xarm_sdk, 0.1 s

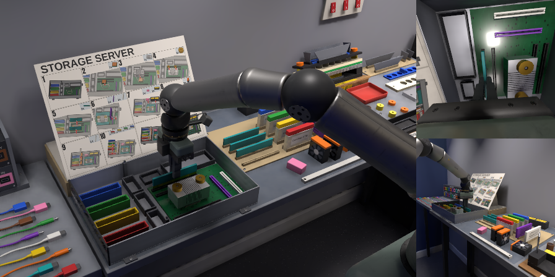R 610 329 43, 0 0 -100, -100 0 0, 5. Camera -227 790 825, 68 -46 -57, -53 -85 4
arm.set_servo_cartesian([610.2, 328.9, 42.9, 180.0, 0.2, -90.2])
arm.set_gripper_position(36)

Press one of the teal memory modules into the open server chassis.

arm.set_servo_cartesian([610.3, 328.9, 39.0, 180.0, 0.2, -90.2])
arm.set_gripper_position(1)
